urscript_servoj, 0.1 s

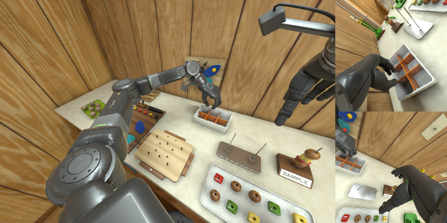R joints 126 14 -81 98 -95 98 -96, 436 31 292, 0 0 -100, 100 0 0, 96, tips 15 -12 123, 21 106 124, 4 106 125, -13 107 122, -28 104 102. L joints 90 56 -79 79 116 -64 -65, 573 271 91, 23 -4 -97, -19 98 -8, 16, tips 15 -31 125, 24 -63 125, 6 -62 125, -10 -41 63, -22 -40 56. Torso joints 241. Base. Head 47 38. Camera 96 65 477, 48 58 -66, 73 -68 -6
servoj([2.1946, 0.2398, -1.4220, 1.7168, -1.6590, 1.7070, -1.6792]) # right
rq_move(0) # right
set_thumb([0.015, -0.012, 0.123]) # right
set_index([0.021, 0.106, 0.124]) # right
set_middle([0.004, 0.106, 0.125]) # right
set_ring([-0.013, 0.107, 0.122]) # right
set_little([-0.028, 0.104, 0.102]) # right
servoj([1.5718, 0.9702, -1.3739, 1.3833, 2.0218, -1.1232, -1.1353]) # left
rq_move(212) # left
set_thumb([0.015, -0.031, 0.125]) # left
set_index([0.024, -0.063, 0.125]) # left
set_middle([0.006, -0.062, 0.125]) # left
set_ring([-0.010, -0.041, 0.063]) # left
set_little([-0.022, -0.040, 0.056]) # left
set_torso([0.241])
set_base([0.000, 0.000, 0.0000])
set_head([0.8211, 0.6547])

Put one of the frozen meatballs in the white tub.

servoj([1.5741, 0.9691, -1.3719, 1.3802, 2.0222, -1.1282, -1.1345]) # left
rq_move(211) # left
set_ring([-0.010, -0.041, 0.065]) # left
set_little([-0.022, -0.040, 0.058]) # left
set_base([0.000, 0.000, -0.0001])
